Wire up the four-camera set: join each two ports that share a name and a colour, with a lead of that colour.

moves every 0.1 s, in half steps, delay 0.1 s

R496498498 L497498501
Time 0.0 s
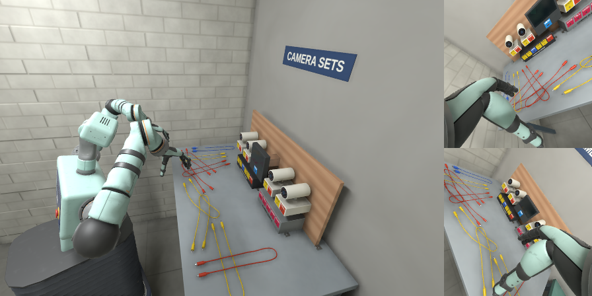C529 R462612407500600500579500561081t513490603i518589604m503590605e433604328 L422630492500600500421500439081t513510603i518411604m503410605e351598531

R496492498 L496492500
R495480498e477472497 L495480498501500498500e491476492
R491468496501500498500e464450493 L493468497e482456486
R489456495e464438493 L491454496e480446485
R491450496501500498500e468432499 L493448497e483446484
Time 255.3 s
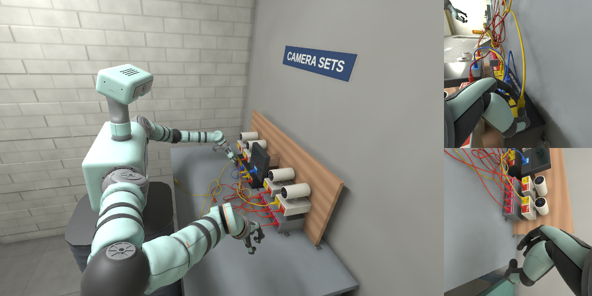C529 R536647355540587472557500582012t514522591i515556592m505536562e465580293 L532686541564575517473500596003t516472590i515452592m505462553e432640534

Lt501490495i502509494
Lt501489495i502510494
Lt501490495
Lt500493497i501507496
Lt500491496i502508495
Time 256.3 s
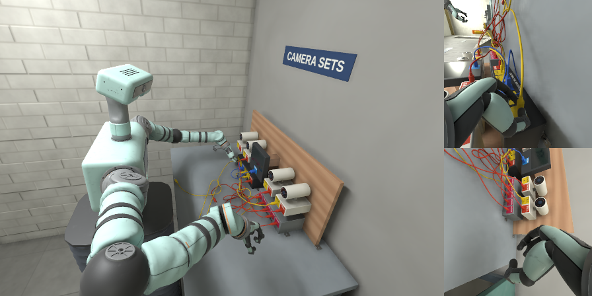C529 R536647355540587472557500582012t514522591i515556592m505536562e465580293 L533686542564575517474500596003t516472590i515452591m505462553e434640534

L513500506t501487493i503513492
L513500506t501485493i503515491
L515500506t501484491i502516489
L515500506i503517489
L514500508t500483491
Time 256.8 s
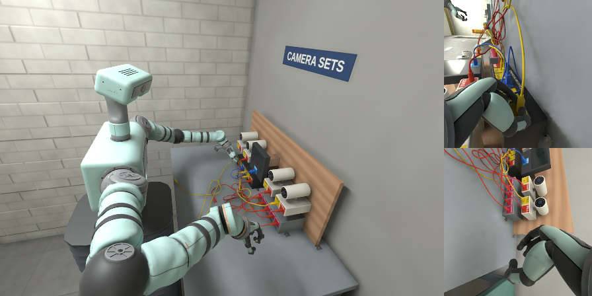C529 R535647355540587472557500582012t514522591i515556592m505536562e466580293 L535686542564575517474500596003t518472590i516451591m505462553e437639532

L512500507500500500500
hold
hold
hold
L507498505
L502498501
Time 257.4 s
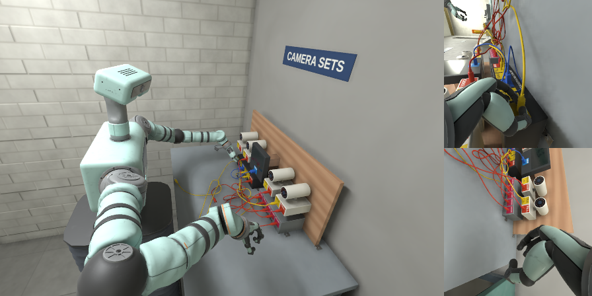C529 R535647355540587472557500582012t514522591i515556592m505536562e466580293 L535685542564575517474500597002t518472590i516451591m505462553e437639532

L500496500t498488494i501512493m500500502
L500496500t497498498i500501498m500500505
L498496499t496505501i498493500m500502507
L496496498t496507502i497491500m500501507
L483488495t496507502i497491500m500501506
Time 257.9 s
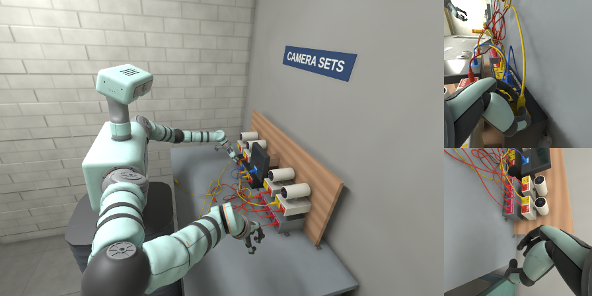C529 R536647355540587472557500582012t514522591i515556592m505536562e465580293 L535685542564575517474500597005t516473590i516449591m505463558e436640533

L463480490t499504500i499496500
L443476486t500501499
L429474482500498500500i500501500
L414474478499492502500e403476536
L405470474498486504500
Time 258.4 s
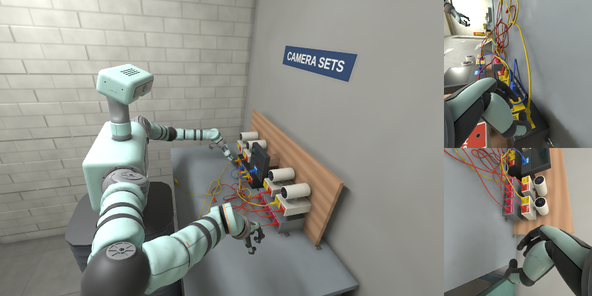C529 R536647355540587472557500582012t514522591i515556592m505536562e465580293 L522680539563575519472499596012t514478590i514443591m505464563e415637541

L406464474498478505500
L419458476495472507500
L441452481495468507500
L461448485495468507500
L471448487495468507500
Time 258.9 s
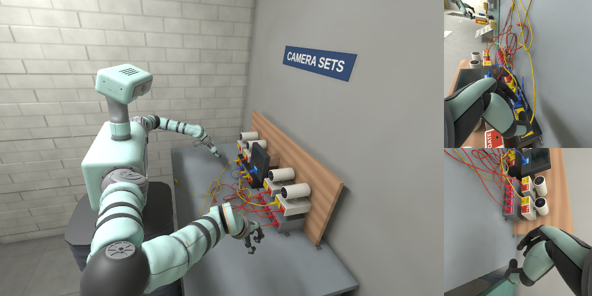C529 R536647355540587472557500582012t514522591i515556592m505536562e466580293 L501669533553579532449499586012t514478590i514443591m505464563e396617548

L470446489492468508500
L467440490492466508500
L465438489493464506500
L467442490493462506500
L469446491490460507500e491456496
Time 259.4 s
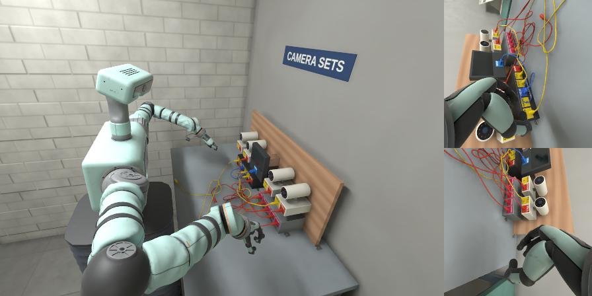C529 R536647355540587472557500582012t514522591i515556592m505536562e466580293 L492654530535583542424500565012t514478590i514443591m505464563e391600549

L477458492491462505500
L486472496492466503500
L494484499495478502500
hold
hold
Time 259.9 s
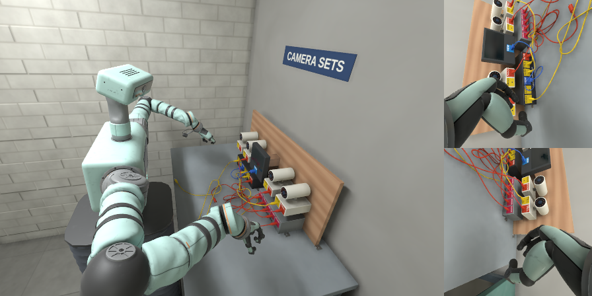C529 R536647355540587472557500582012t514522591i515556592m505536562e465580293 L487647529520587545409500541012t514478590i514443591m505464563e391596549

hold
hold
hold
L496498498
hold
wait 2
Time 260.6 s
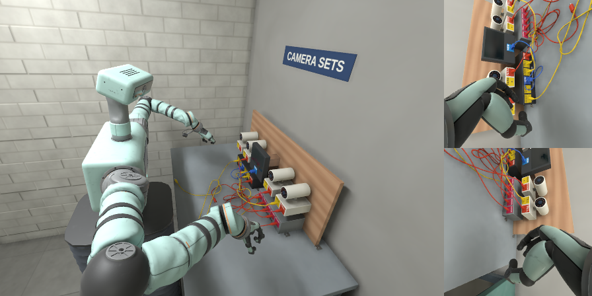C529 R536647355540587472557500582012t514522591i515556592m505536562e465580293 L487647529520587545409500541012t514478590i514443591m505464563e391596549

B500505500
B500517500
B500529500
B500534500
B500529500
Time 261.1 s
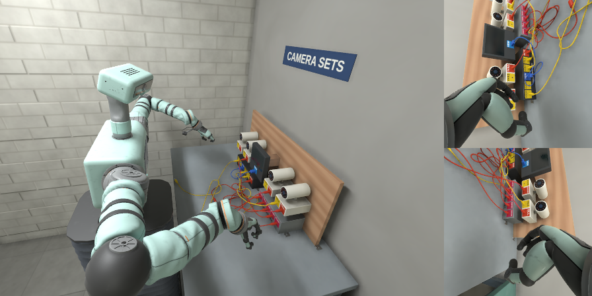C529 R533647365540587472557500582012t514522591i515556592m505536562e463580304 L484647539520587545409500541012t514478590i514443591m505464563e388596559

B500515500
hold
hold
L505490478502500501500
hold
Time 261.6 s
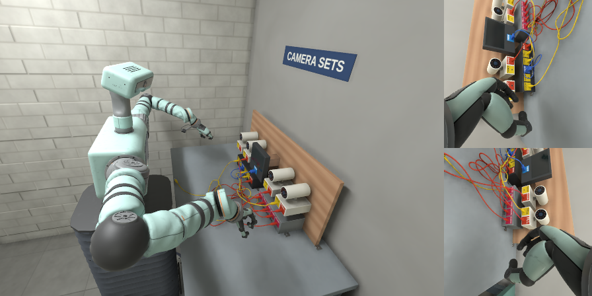C529 R532647367540588473557500582012t514522591i515556592m505536562e461580307 L484646541520587545409500541012t514478590i514443591m505464563e388597563

hold
hold
hold
hold
hold
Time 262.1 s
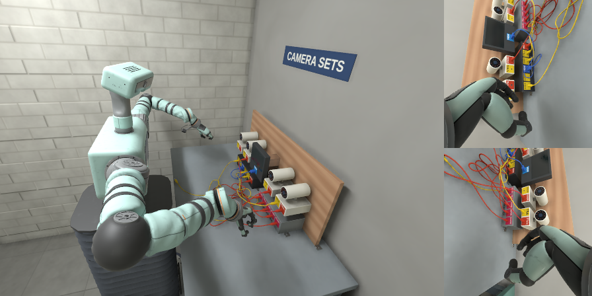C529 R532646370540587472557500582012t514522591i515556592m505536562e462580307 L483647544520587544409500541012t514478590i514443591m505464563e387596563

R498500499500484500500
R495500511500466500500
R493502530500458500500
R490506548500454500500
R487512564500448500500
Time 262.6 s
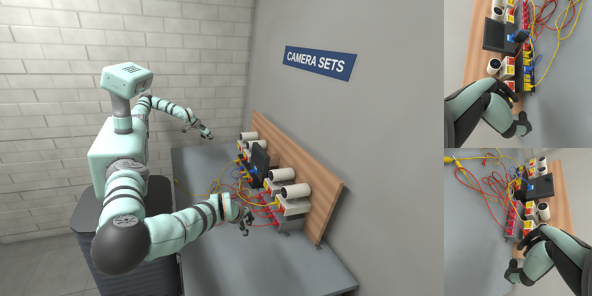C529 R531648376546587485530500595012t514522591i515556592m505536562e463581307 L483647543520587544409500541012t514478590i514443591m505464563e387596562

R483516578500446500500
R479518587501446498500
R473518593503448499500
R467518595502450501500
R464518593500454500500e565520541
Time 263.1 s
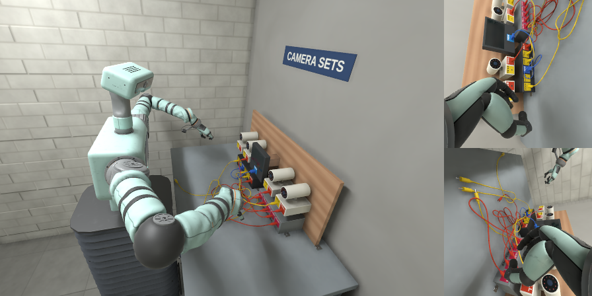C529 R525654401548587510480500598012t514522591i515556592m505536562e479586315 L483647543520587544409500541012t514478590i514443591m505464563e387596562

R458518591500456500500e565522550
R454518589500458500500e561526551
R452518586501458498500e557528553
R450518585502460501500
R447518582502462501500
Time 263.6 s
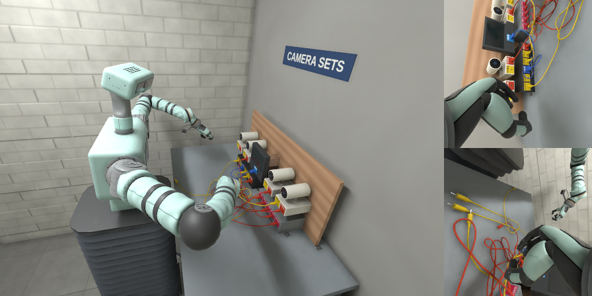C529 R512660426540587527443500582012t514522591i515556592m505536562e495593330 L483647543520587544409500541012t514478590i514443591m505464563e387596562

R443516580500460500500
R440516578500462500500
R436516577502464501500
R434516576503462499500
R433516573501462498500e527530588
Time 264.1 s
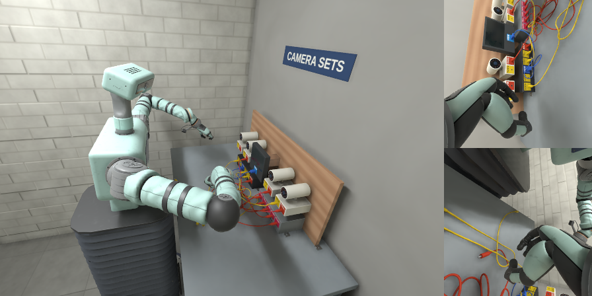C529 R495665449527587540417500556012t514522591i515556592m505536562e507603351 L483647543520587544409500541012t514478590i514443591m505464563e387596562

R430516570500464500500e520526589
R427516568500464500500e513530591
R425516566500464500500e506536590
R426514564502464501500e500534594
R424514563502462501500
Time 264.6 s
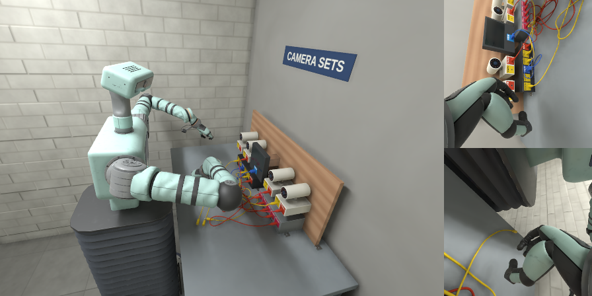C529 R474670469512587547403500524012t514522591i515556592m505536562e509611377 L483647543520587544409500541012t514478590i514443591m505464563e387596562

R422514560500460500500
R421512557500460500500
R421514557503458499500
R419516556503454499500
R420520552500450500500
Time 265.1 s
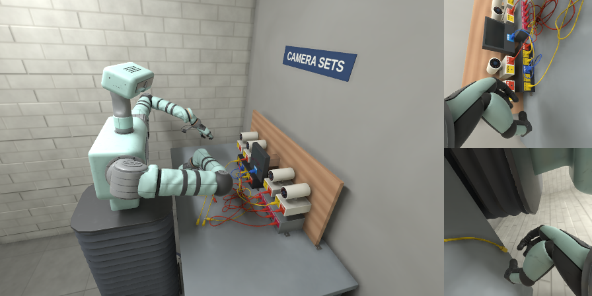C529 R452675485492587548401500483012t514522591i515556592m505536562e501621404 L483647543520587544409500541012t514478590i514443591m505464563e387596562

R439532541500452500500
R458542527501458498500
R475542513503468499500
R489534504502476501500e467516531
R496518498500488500500
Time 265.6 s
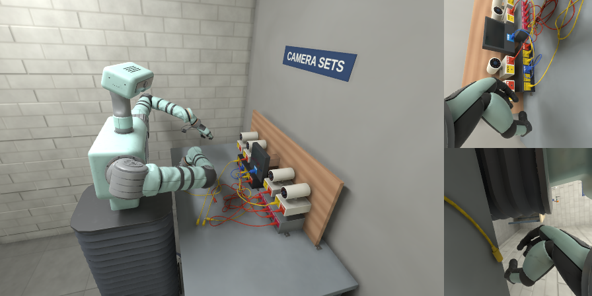C529 R441686493474587542414500448012t514522591i515556592m505536562e488629421 L483647543520587544409500541012t514478590i514443591m505464563e387596563

R499504497
R499498497501500498500
R499498497
R499500497
R502514501
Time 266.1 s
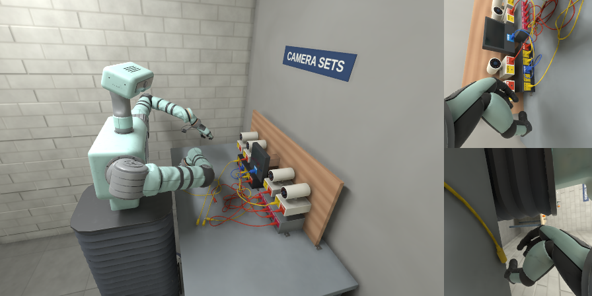C529 R441687493474587541415500447012t514522591i515556592m505536562e487629421 L483647543520587544409500541012t514478590i514443591m505464563e387596563

R504526502
R504528502
R502522501t500503500i500497500
R501516498t500505500i500495500
R501510498i500495500
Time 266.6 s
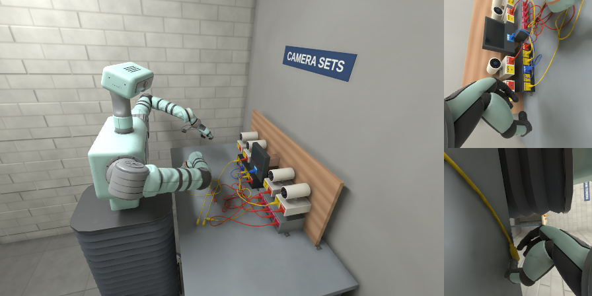C529 R442694494474587541415500447009t514524591i515554592m505536562e484633422 L483647543520587544409500541012t514478590i514443591m505464563e387596563

Ri500495500
Ri500495500
Rt500501500i500495500
Ri500500499
Rt501503497i501495497m500500499
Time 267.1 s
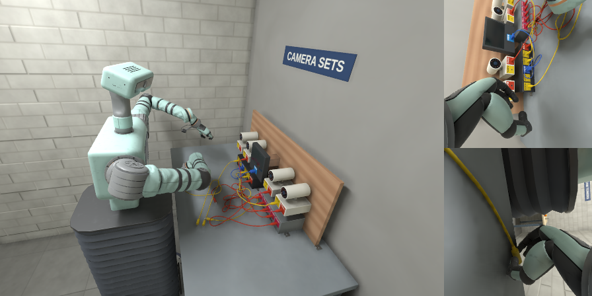C529 R442695494474587541415500447003t514527591i515549592m505536562e483634422 L483647543520587544409500541012t514478590i514443591m505464563e387596563

Rt501510494i502490494m500500498
Rt502511493i503488493m500500497
R499498497t501507497i502493497m500500497
Rt500504498i501495498m500500497
Rm500500497
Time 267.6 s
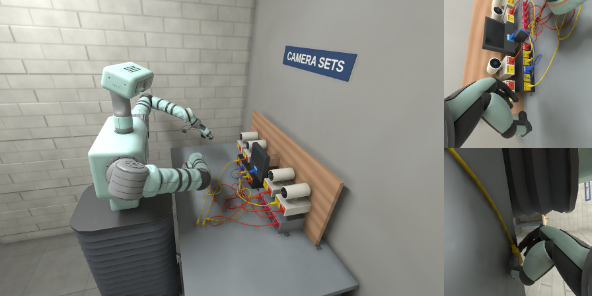C529 R442695494474587541415500447002t515528589i516548591m505536558e483634422 L483647543520587544409500541012t514478590i514443591m505464563e387596563

Rt500506498i500494497
R499494497t501505498i501495498m500500497
R499478497t501507498i501493498
R502460496m500500498
R510442493501504498500i501493497m500501498
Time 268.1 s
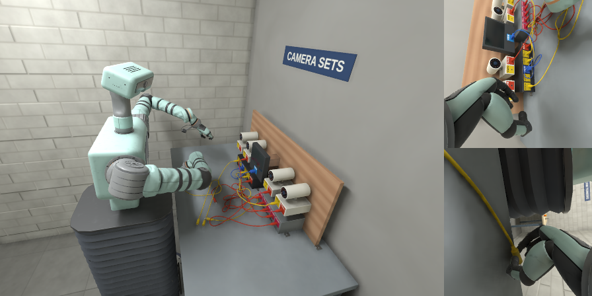C529 R442691493474587541415500447002t515528590i515548592m505536555e485632422 L483647543520587544409500541012t514478590i514443591m505464563e387596563

R519430486500510500500e538456482
R536428477498522499500t501508497i502492496
R554436467498536499500t501510496i502491495m500501499
R570454459497542501500t501511494i502489493
R582472453497544501500t501513493i501488492
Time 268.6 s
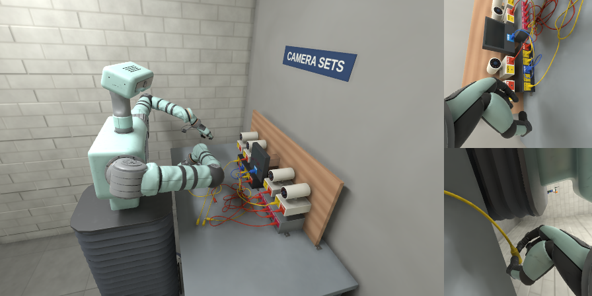C529 R455674487487588545404501470002t515528590i517548592m505538553e500620408 L483647543520587544409500541012t514478590i514443591m505464563e387597563

R587480451497544501500t502514492i502486491e542476414
R589480452497542501500t502515492i502485490
R588480453497540501500
R586480453498538499500
R587480451498538499500
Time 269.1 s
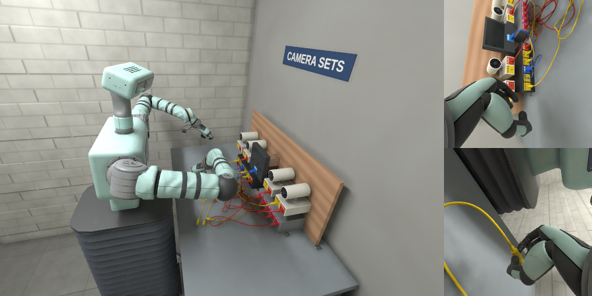C529 R481669474505589545401500511002t515529590i515547592m505538553e509614384 L483647543520587544409500541012t514478590i514443591m505464563e387596562

R589480452497540501500e507474433
R588480453497540501500e503472438
R588478453498540499500t502513493i503487491e501474444
R590480454497540501500t501509496i502490494e498478445
R588480453497542501500t501506498i501493496e496478450
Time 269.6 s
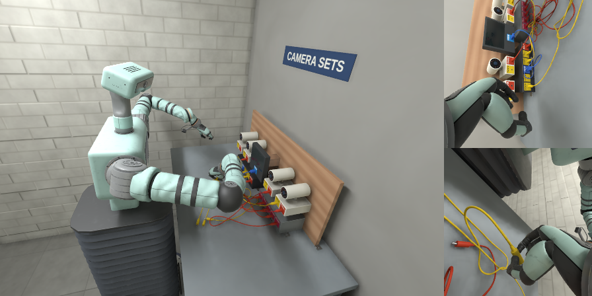C529 R507664462520590538412500547002t515528590i516547592m505538553e509607366 L483647543520587544409500541012t514478590i514443591m505464563e387596562

R588478453498544499500e494474454
R588478453499546502500i501493496e493474460
R588480453499552502500t501507497
R586482457497556501500
R575492467497554501500t501508496i502492495
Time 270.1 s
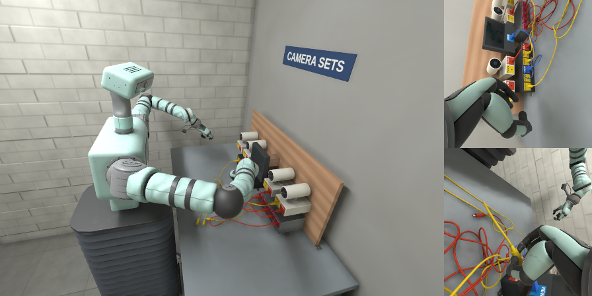C529 R532660449534591523444500583003t515528590i515548592m505538553e508599356 L483647543520587544409500541012t514478590i514443591m505464563e387596562

R563502482499550502500t501509495i502491494
R563510497499538502500t501511495i502489494e505484524
R563514510500524500500t501512494i502488492e509504539
R553514514500514500500t501514493i502487491e508520536
R535516509498508499500t502515492i503485490e506526527
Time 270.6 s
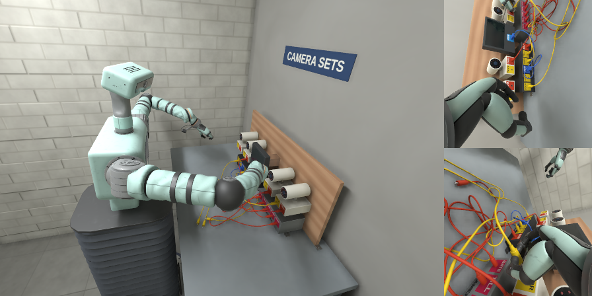C529 R550663449537592511472499596002t515528590i516547592m505538553e509598362 L483647543520587544409500541012t514478590i514443591m505464563e387596562

R516508503e504514517
R503500499t501513493i502487491
R496496498501500498500t501509496i502491495
Rt500506497i501493496
hold
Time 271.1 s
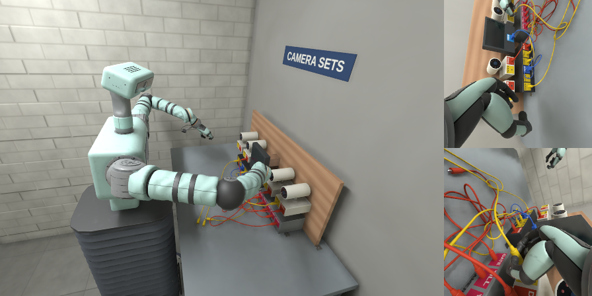C529 R552664450538592510474500596002t515528590i516547592m505538553e509599363 L483647543520587544409500541012t514478590i514443591m505464563e387596562

hold
hold
R501498498
R508498501499496502500
R515500505499490502500
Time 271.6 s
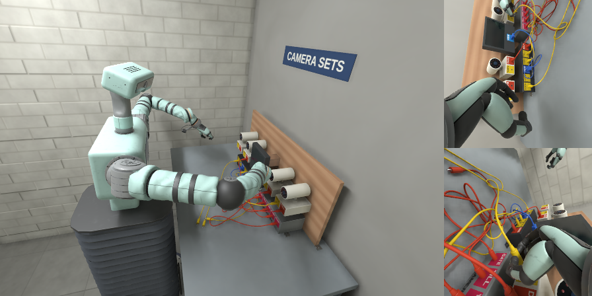C529 R553664450537592510473500596003t515528590i515547592m505538553e510601364 L483647543520587544409500541012t514478590i514443591m505464563e387596562

R514500504
R508500501t501508497
R507496499500500500500t500507497
R505494498
R503496499
